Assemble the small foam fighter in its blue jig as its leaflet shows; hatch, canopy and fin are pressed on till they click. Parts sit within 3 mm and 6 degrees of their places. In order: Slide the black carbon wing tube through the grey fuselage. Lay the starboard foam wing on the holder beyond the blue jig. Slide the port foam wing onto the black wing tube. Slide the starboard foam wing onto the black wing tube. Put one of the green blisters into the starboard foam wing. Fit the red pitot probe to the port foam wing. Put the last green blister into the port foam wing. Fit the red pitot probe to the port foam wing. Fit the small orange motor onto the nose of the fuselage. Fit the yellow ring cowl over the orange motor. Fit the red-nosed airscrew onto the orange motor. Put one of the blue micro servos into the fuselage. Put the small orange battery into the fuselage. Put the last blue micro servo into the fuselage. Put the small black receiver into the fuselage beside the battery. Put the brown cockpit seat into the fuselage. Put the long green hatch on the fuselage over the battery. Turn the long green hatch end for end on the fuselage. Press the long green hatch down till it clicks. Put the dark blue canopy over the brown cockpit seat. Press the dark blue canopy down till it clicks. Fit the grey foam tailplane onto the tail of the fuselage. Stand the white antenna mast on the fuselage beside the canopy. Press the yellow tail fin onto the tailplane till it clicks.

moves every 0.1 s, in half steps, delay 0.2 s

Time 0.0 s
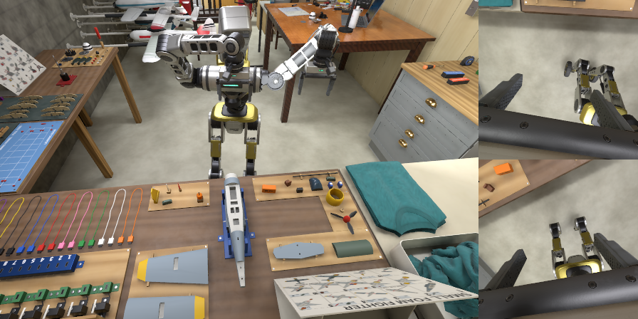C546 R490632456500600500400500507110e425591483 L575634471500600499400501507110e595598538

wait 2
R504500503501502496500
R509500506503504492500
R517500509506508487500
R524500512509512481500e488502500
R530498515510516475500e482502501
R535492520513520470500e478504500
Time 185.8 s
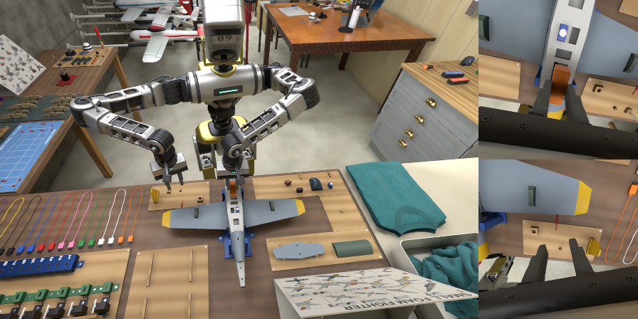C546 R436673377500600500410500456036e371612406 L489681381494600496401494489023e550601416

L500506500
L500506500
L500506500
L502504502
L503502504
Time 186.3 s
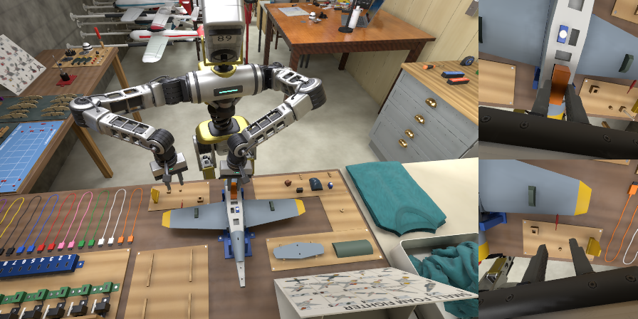C546 R436673377500600500410500456036e371612406 L489682381491599494401490490023e553602417

L502500502505500495500
L498502500507500489500
L498504500508500487500
L498504500507500489500
L498506500
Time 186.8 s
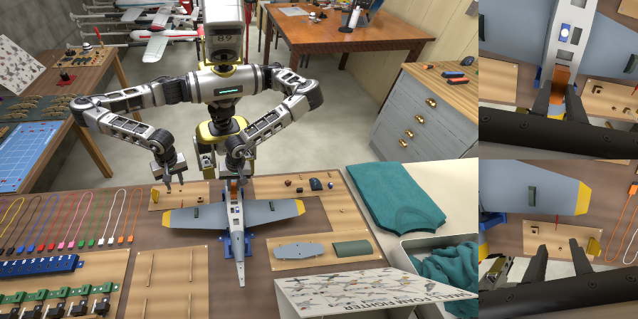C546 R436673377500600500410500456036e371612406 L489683381497600498401497489023e550602415

L500508498
L500508498
L500508500
L500510500
L500510500
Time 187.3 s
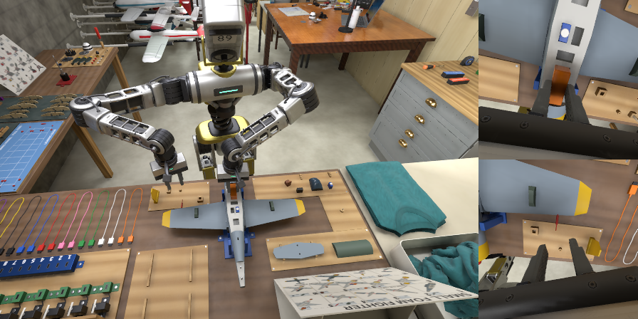C546 R436673377500600500410500456036e371612406 L489685381499600500401499489023e548604415

L500510500
L500508500
L500508500
L500508500
L500506500
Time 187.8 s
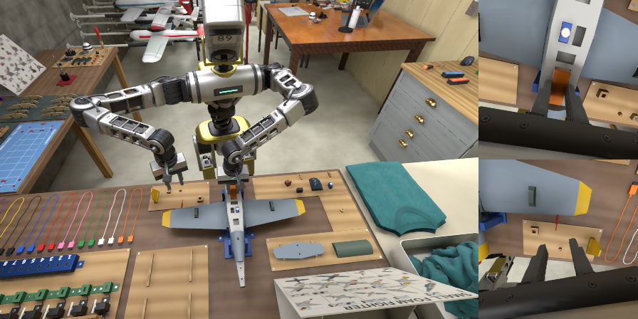C546 R436673377500600500410500456036e371612406 L489688381499600500401499489023e547605414

hold
hold
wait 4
L498500502500500498511
hold
L500500500500500500500
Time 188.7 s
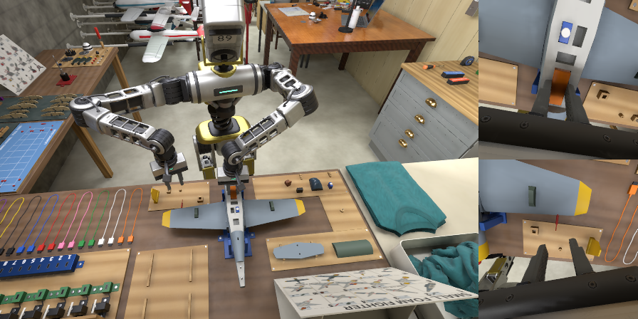C546 R436673377500600500410500456036e371612406 L489689381500600500401500489023e547606414

hold
hold
hold
hold
hold
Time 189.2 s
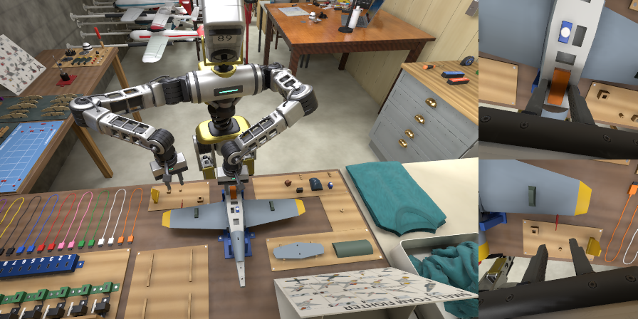C546 R436673377500600500410500456036e371612406 L489689381500600500401500489034e547606414

L502496500500502500500
L512476503500504500500e509478507
L525460507500510500500
L553472513500522500500
L576496518500532500500
L588510519500536500500
L590512521500536500503e574498534
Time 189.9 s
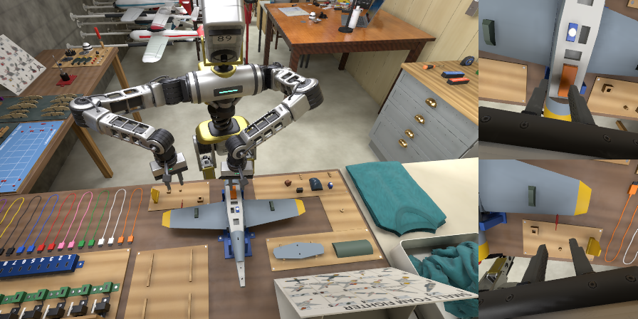C546 R436673377500600500410500456036e371612406 L497683383500600500400500501034e557601418

L588510523502536500500e570498537
L588510521502536500500e568504539
L588510521500536498500e567508543
L588510521500536498500e563506546
L588510521500536500500e560504552
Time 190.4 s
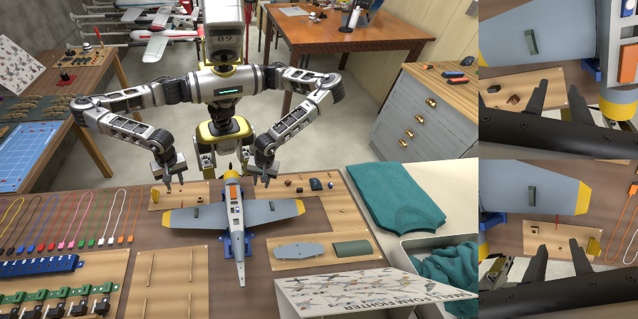C546 R436673377500600500410500456036e371612406 L521686388499600500406499535034e577602429

L588510521500536500500
L588512521500536500500
L588510521500536498500
L588510521500536498500
L586510521500536500500
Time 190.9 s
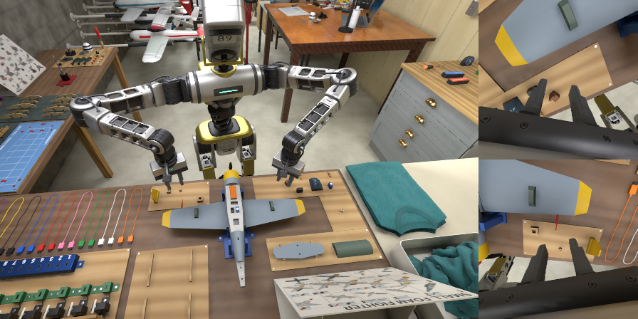C546 R436673377500600500410500456036e371612406 L545689394499600500423500564037e593605444

L588512521500536500500
L588512521500536498503
L588510521500536498500
L588510521500536500500
L588510521500536500500e521532555
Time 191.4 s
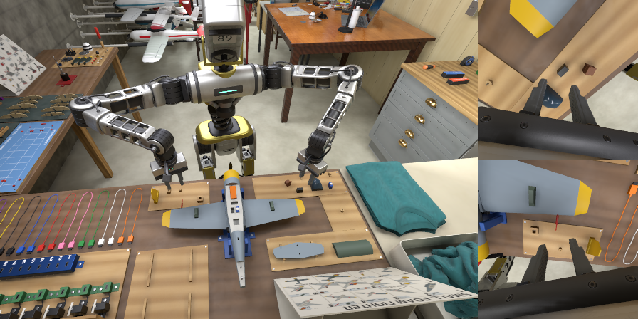C546 R436673377500600500410500456036e371612406 L569691400500600500449500586040e602610460

L586510521500536500500e516530548
L588510521500536498500e512522546
L580514518500534498500e508512535
L557528513500524500500
L531540508500514500500
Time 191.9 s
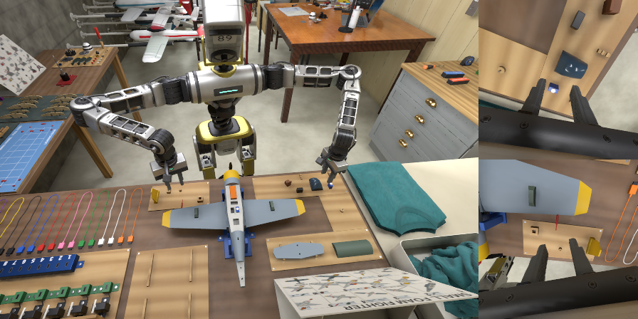C546 R436673377500600500410500456036e371612406 L593694406500600500480500598040e607616473

L514528504
hold
L498500500
L498500500
hold
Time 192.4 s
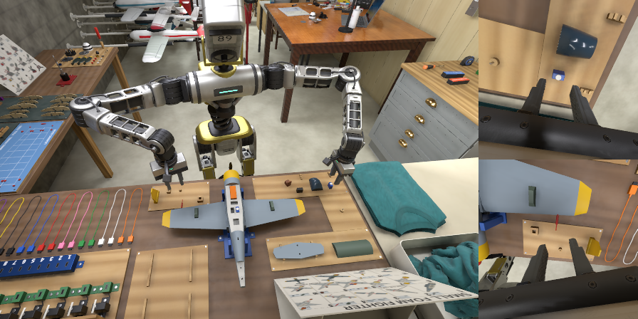C546 R436673377500600500410500456036e371612406 L599700407500600500489500599040e607618473

hold
L498512500
L494528497
L494540497500502500500
L498540498
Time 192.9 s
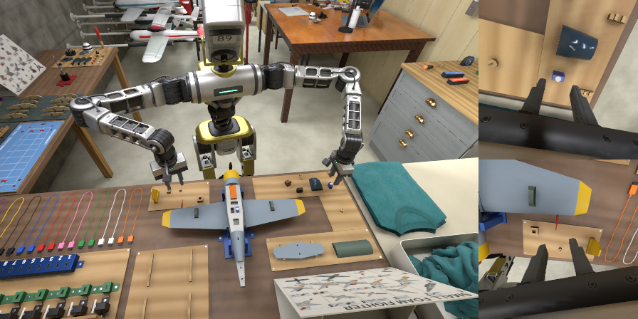C546 R436673377500600500410500456036e371612406 L598703407500600500489500599040e606619472

L500528500
L500512500
hold
L500500500500500500460
hold
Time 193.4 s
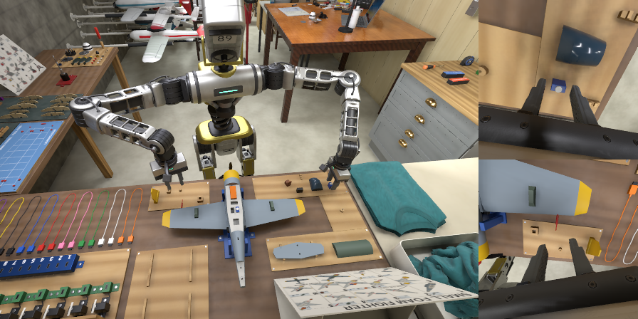C546 R436673377500600500410500456036e371612406 L598709407500600500489500599040e606620470

hold
hold
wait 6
L496470498
L487442494
L464428485
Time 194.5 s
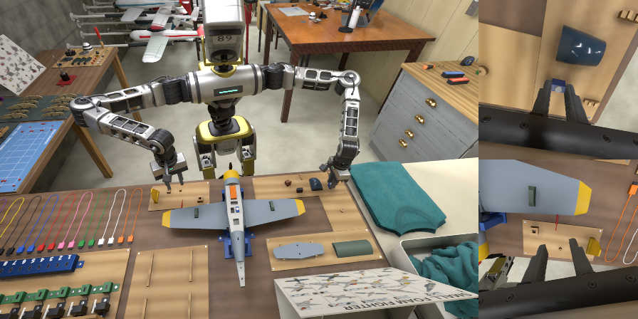C546 R437673377500600500410500456036e371612406 L598707407500600500489500599022e606620471

L440430476e494470481
L429430469
L427432469
L425436470
L421442468
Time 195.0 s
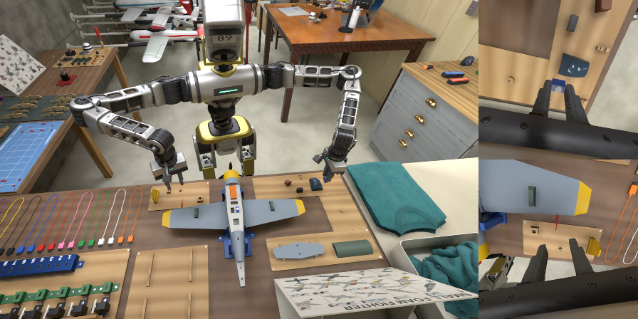C546 R436673377500600500410500456036e371612406 L583688400500600500489500599022e605613466

L416452463e475470444
L412464463e468468437
L408478462
L404488460
L404496460
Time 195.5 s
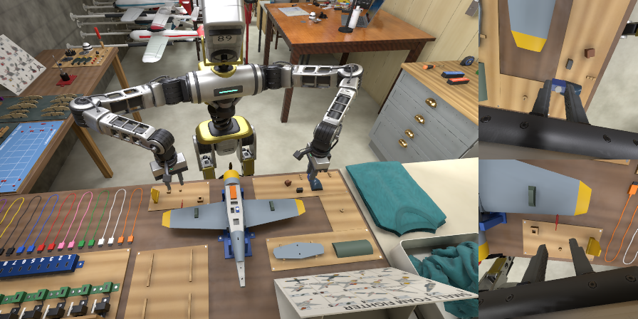C546 R436673377500600500410500456036e371612406 L560676391500600500489500599022e597606451

L404498460
L404500460e438492432
L404500460e434492435
L404500460e429498439
L404500460e425504442
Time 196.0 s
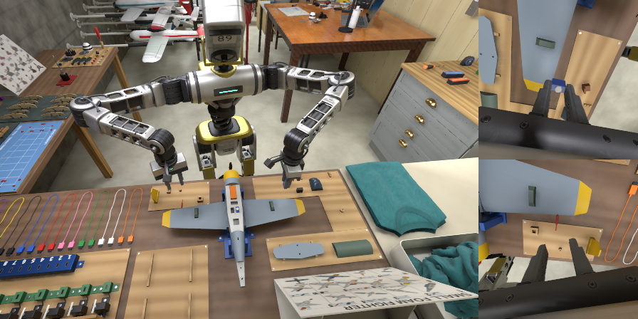C546 R436673377500600500410500456036e371612406 L534676380500600500489500599022e581604431

L404500460e422506448
L404500462e417506453
L404500460
L404500460
L404500460
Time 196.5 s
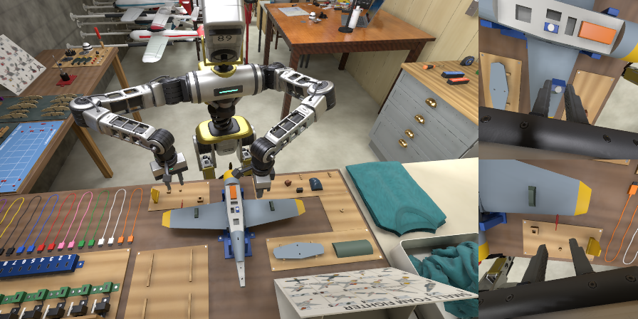C546 R436673377500600500410500456036e371612406 L508676369500600501489499599022e559606417

L412504463498500500500
L439524474
L469540488e463520493
L493530495e488510499
L500510498
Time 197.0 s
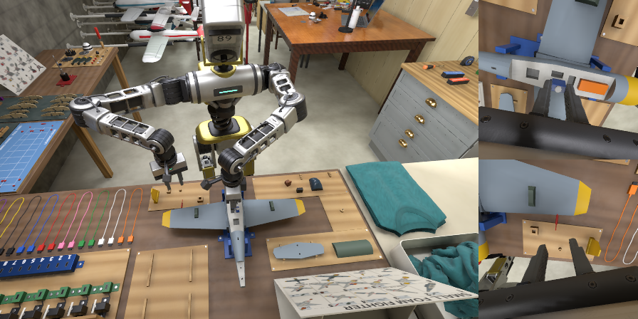C546 R436673377500600500410500456036e371612406 L488680362500600500489500599022e539612412

hold
L500500500
hold
L502504500493500507500
L502506500488500515500
L504504500486500518500
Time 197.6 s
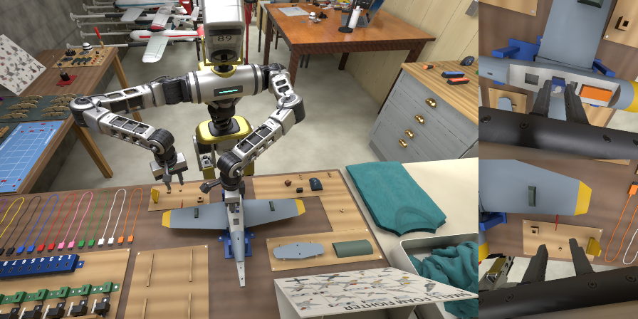C546 R436673377500600500410500456036e371612406 L488682361498600498489502599022e540613412

L504504500486500516500
L502506500493500511500
L500506502
L498506500
L500506500
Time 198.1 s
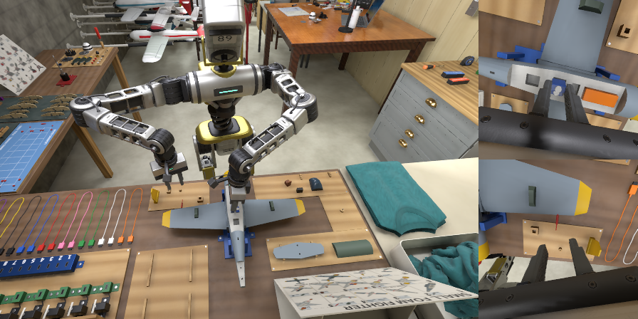C546 R436673377500600500410500456036e371612406 L489683362486598489489509599022e550613413

L502504502
L503502504
L502502502505500493500
L498502498512500485500
L496502498515500480500
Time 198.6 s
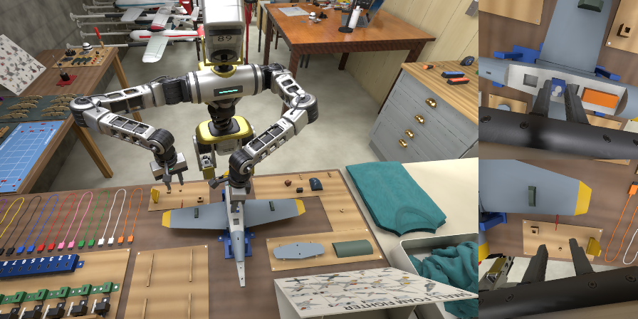C546 R437673377500600500410500456036e371612406 L489684362488599491489508599022e549614413

L496502498512500481500
L498506498507500489500
L500510500
L500510500
L500508500
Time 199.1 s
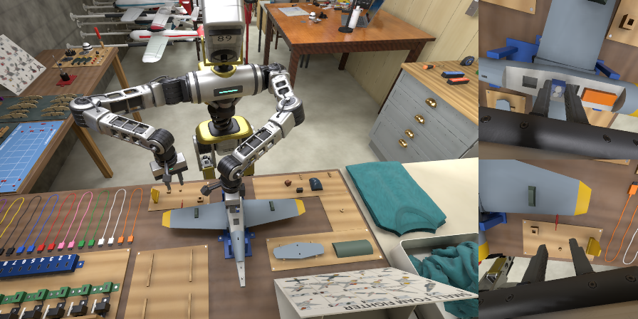C546 R436673377500600500410500456036e371612406 L489686361501600500489500599022e538616412

L500508500
L500510500
L500510498
L500508498
L500506500
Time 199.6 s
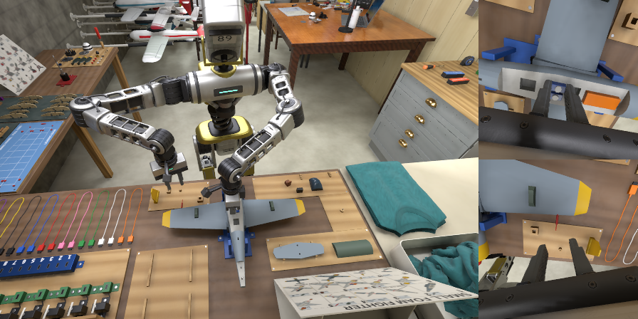C546 R436673377500600500410500456036e371612406 L489688361500600500489500599022e538617411

hold
hold
L498502500502500500510
L498502500502500500509
L500502500500500500500
hold
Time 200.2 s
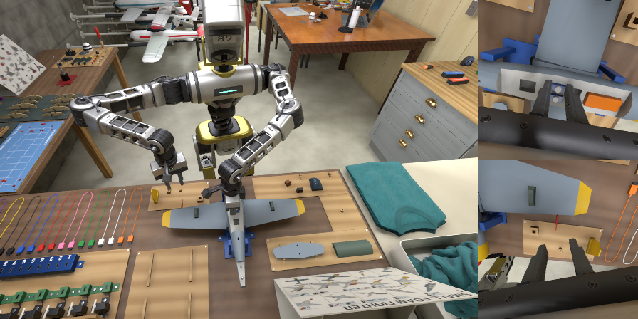C546 R436673377500600500410500456036e371612406 L489689361500600500489500599032e538618411

hold
L500500500
L504488502500498500500
L511466507498494500500e516468502
L527462513496484498500
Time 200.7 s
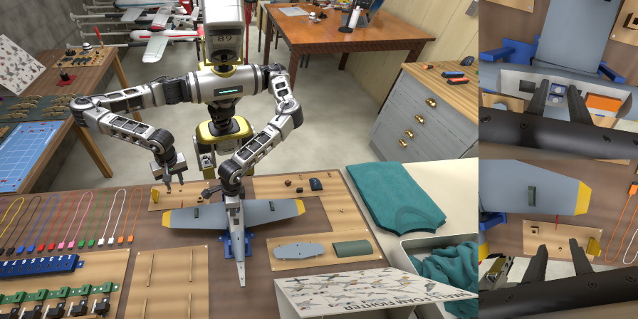C546 R436673377500600500410500456036e371612406 L489688361500600500489500599031e538617411

L546484522494474497500
L557504529494466497500
L562510532494464497500
L561510532494464497500e556476519
L561510532494464497500
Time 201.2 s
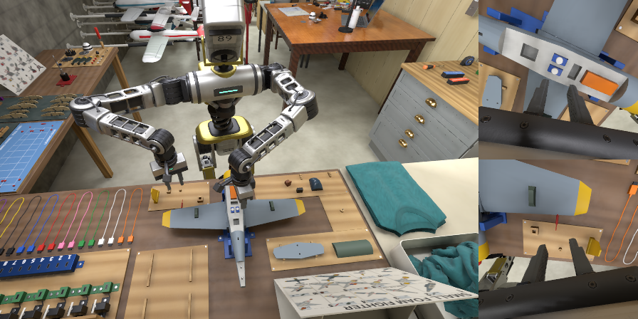C546 R436673377500600500410500456036e371612406 L501685368503600495465506594031e552609415

L561512532494464497500
L562512532496466498500
L563510532498466500500
L561510532498464500500
L560512534498464500500e543488528
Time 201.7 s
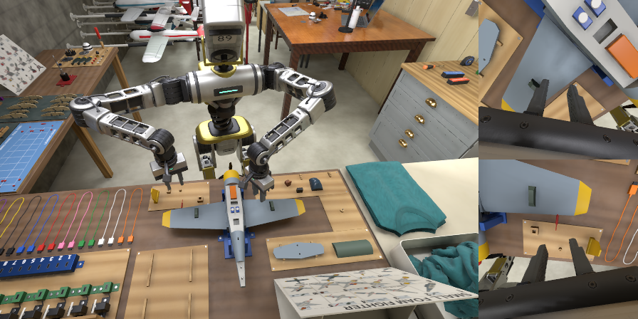C546 R436673377500600500410500456036e371612406 L518687376507599492437511577031e567605421

L559512532498464502500
L559510532500464502500
L558510534500464502500
L556510533502464502503
L556512533501464504500
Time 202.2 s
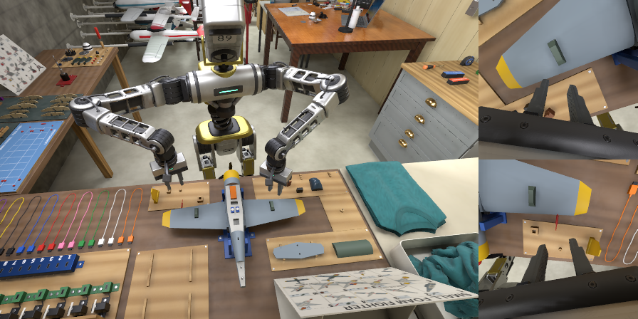C546 R436673377500600500410500456036e371612406 L534690385508599493415511551031e579604430

L557512531501466504504
L555510531501466504500
L555510531503464506500e544520548
L553510531503464506500e542520550
L553510531503466506506e536516549
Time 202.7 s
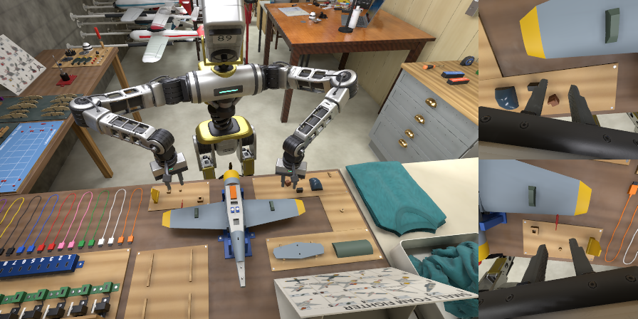C546 R436673377500600500410500456036e371612406 L549693393505600497402506520035e591607441

L553510531503466506500e537522555
L543520526503470506500e531536544
L528538518502480502500
L515538510502490500500
L506520503
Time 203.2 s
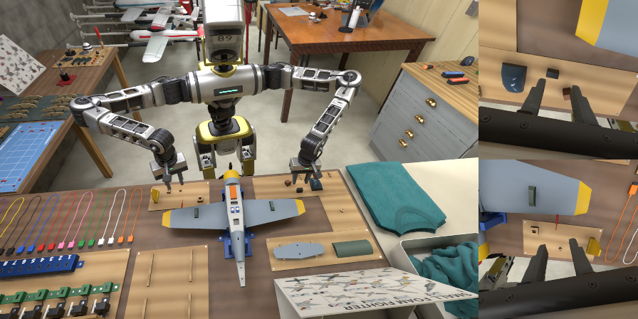C546 R437673377500600500410500456036e371612406 L561699401500600500400500492041e600613453

hold
L500500500
hold
L500510498500502500500
L504526497498506500500
L506538497498508500500
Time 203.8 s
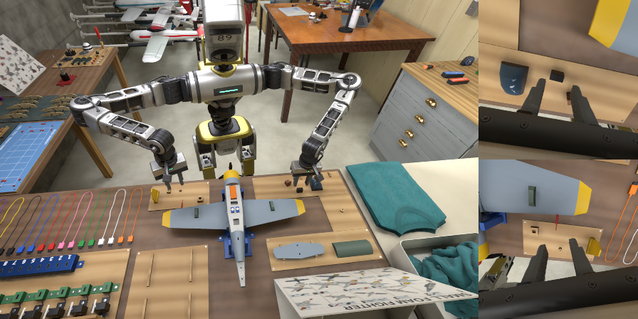C546 R436673377500600500410500456036e371612406 L561701401500600500400500491041e600615453

L502540498
L500530500
L500514500
hold
hold
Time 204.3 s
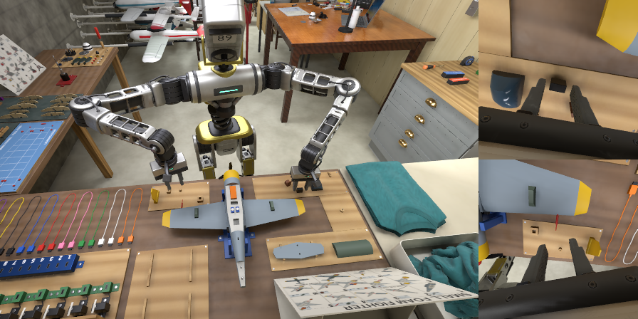C546 R436673377500600500410500456036e371612406 L562710400500600500400500495041e599619451

L500500500500500500460
hold
hold
hold
hold
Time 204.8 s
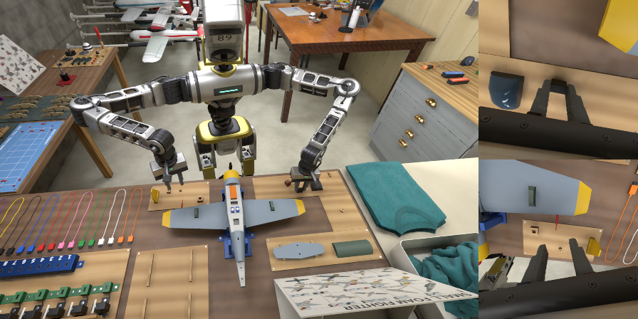C546 R436673377500600500410500456036e371612406 L562710400500600500400500495025e599619451

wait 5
L493472495
L481448490e495472493
L452446478
L424458466502498500500
L410464459
L411466457500498500500e446484433
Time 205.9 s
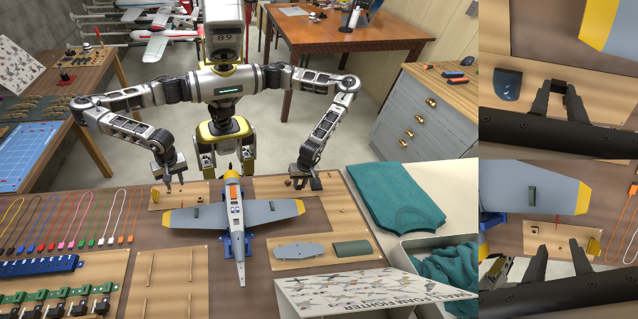C546 R436673377500600500410500456036e371612406 L555701397500600499400500494025e595614445

L410466459e441482436
L410466459498498502500e441486442
L410466459e438490446
L410466459500498500500e434490449
L410466459500498500500e426490450
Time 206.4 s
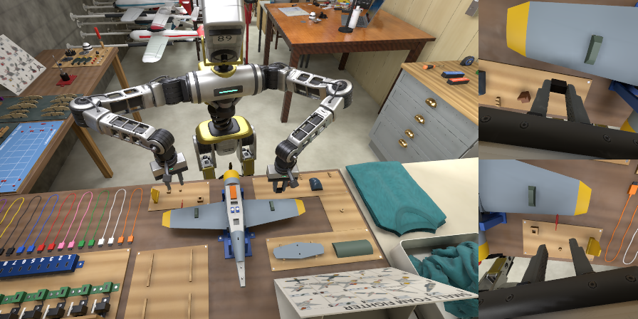C546 R436673377500600500410500456036e371612406 L531692386500600500400500492025e580610429

L410464459
L412464459500498500500
L412468459
L411468457498498502500
L414472461498498502500e414496475
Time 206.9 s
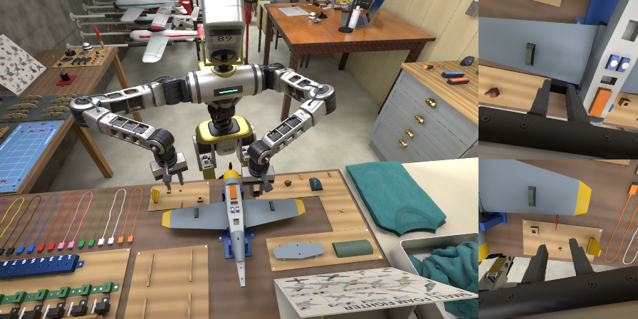C546 R436673377500600500410500456036e371612406 L507682375501600500400501490025e559609417

L441500472
L468528484
L489528493
hold
hold
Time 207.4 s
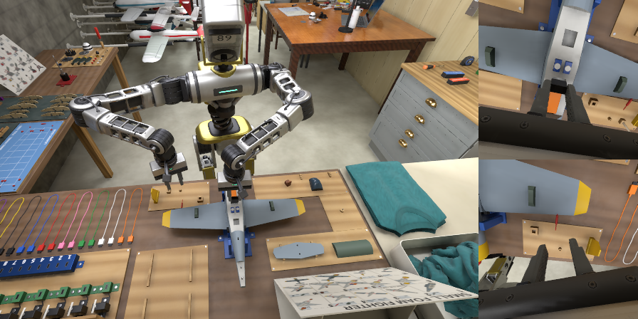C546 R436673377500600500410500456036e371612406 L490682367500600500401500489025e544612413

hold
L501502506489498505500
L500506512481498510500
L502510512481498510500
L501512510487500506500
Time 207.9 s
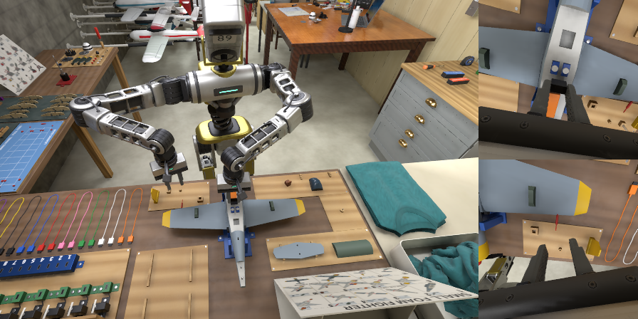C546 R436673377500600500410500456036e371612406 L490682368498600494401497489025e549610414

L500510504
hold
L500500500
hold
hold
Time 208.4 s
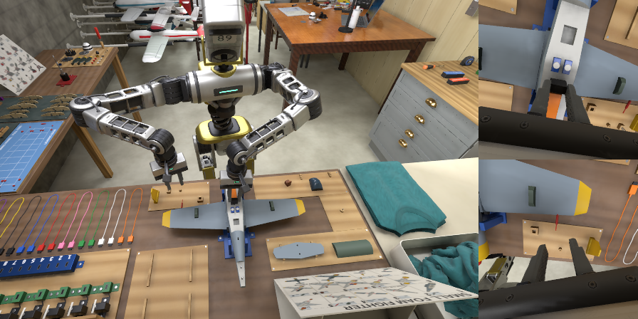C546 R436673377500600500410500456036e371612406 L490684369494599486401492489025e552610414

L500502502
L500504502500500502500
L502504502
L503502504500500500500
L502502502507500495500
L500502500515500492500
L498502498519500492500
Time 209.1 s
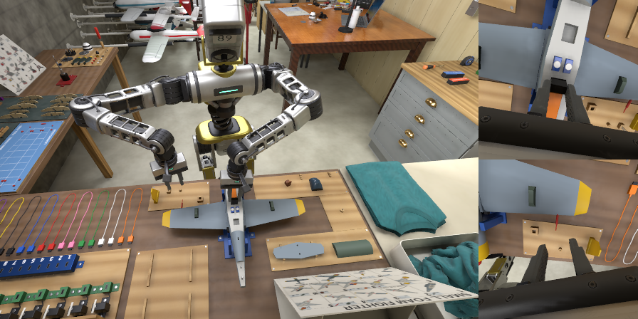C546 R436673377500600500410500456036e371612406 L491685370493599486401492489025e552611414

L498504498517500492500
L498506498
L498508500502500496500
L500510500
L500510500500500500500
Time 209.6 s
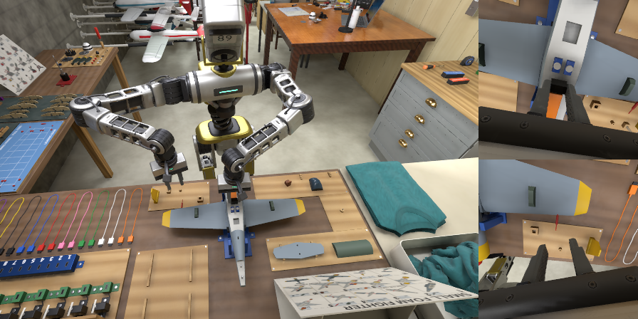C546 R436673377500600500410500456036e371612406 L490686370500600499401499489025e546613413

L500510498
L500508500
L500506500
hold
hold
